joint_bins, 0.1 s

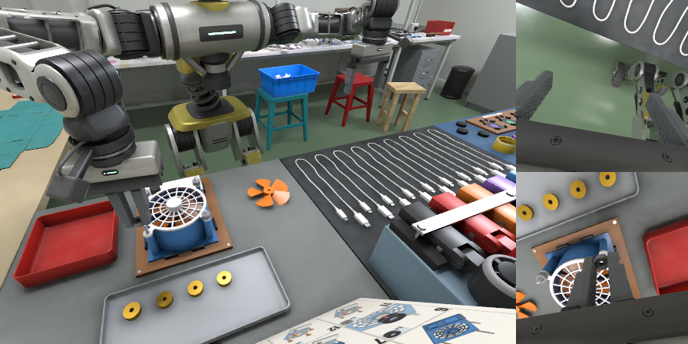R joints 107 57 -110 97 -82 84 -128, 459 -298 928, 0 0 -100, -24 -97 0, 15. L joints 124 100 -107 132 -83 106 -146, 266 381 972, 0 0 -100, 0 -100 0, 110. Torso joints 368. Base. Camera 789 -259 1223, -70 38 -60, 47 88 0

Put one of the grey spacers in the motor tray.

127 116 123 101 134 125 114 1 128 128 129 128 129 129 128 255 127 128 128 128
